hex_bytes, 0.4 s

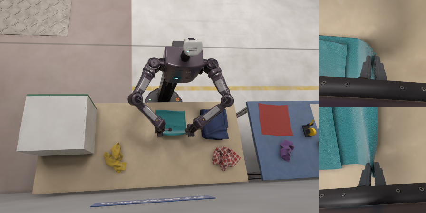R 186 1765 358, 9 99 -5, 5 -6 -100, 7. L 445 1766 370, -9 99 -6, 4 -5 -100, 7. Base. Camera 2686, 10 94 33, 99 -10 0

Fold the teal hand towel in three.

8255546A06E07FF7EBEE57E055569B6CE81481DED9800800800
